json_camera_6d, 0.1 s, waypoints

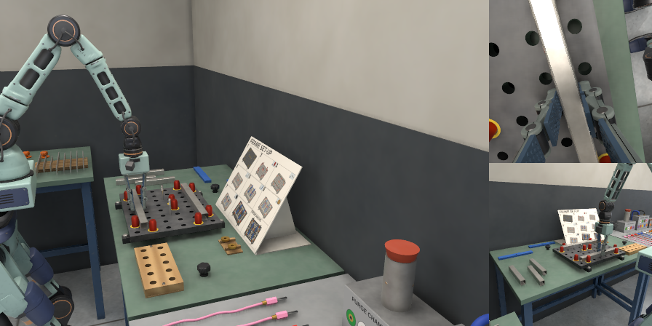R -379 144 1546, 1 95 30, -94 11 -33, 24. Base. Camera 1454, -1 -96 -29
{"arm": {"position": [-0.379, 0.144, 1.546], "rotation": [0.350, 0.275, -0.896, -0.937, 0.113, -0.331], "gripper": 0.024}, "base": [0.000, 0.000, 0.000]}

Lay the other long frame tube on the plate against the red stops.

{"arm": {"position": [-0.379, 0.146, 1.546], "rotation": [0.350, 0.277, -0.895, -0.937, 0.111, -0.332], "gripper": 0.000}, "base": [0.000, 0.000, 0.000]}
